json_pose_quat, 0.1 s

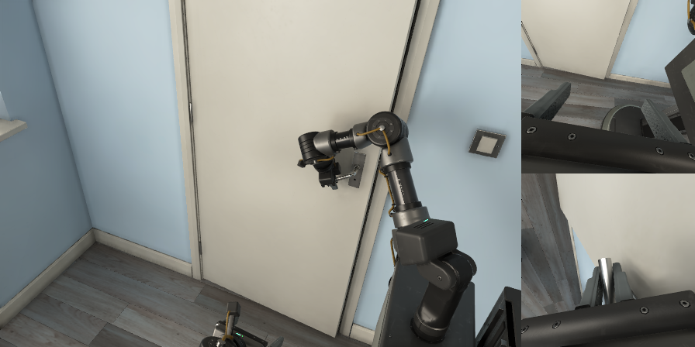R 388 -627 949, -28 -46 -85, 28 -88 38, 16. L 399 70 981, -10 -82 -56, -99 10 3, 110. Camera 193 608 1841, 30 -76 -58, -92 -39 4
{"right": {"position": [0.388, -0.627, 0.949], "rotation": [0.220, 0.954, 0.109, -0.169], "gripper": 0.016}, "left": {"position": [0.399, 0.070, 0.981], "rotation": [0.355, 0.600, -0.650, 0.302], "gripper": 0.110}}

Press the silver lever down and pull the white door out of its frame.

{"right": {"position": [0.389, -0.572, 0.940], "rotation": [0.197, 0.959, 0.077, -0.187], "gripper": 0.000}, "left": {"position": [0.398, 0.070, 0.982], "rotation": [0.354, 0.600, -0.650, 0.303]}}
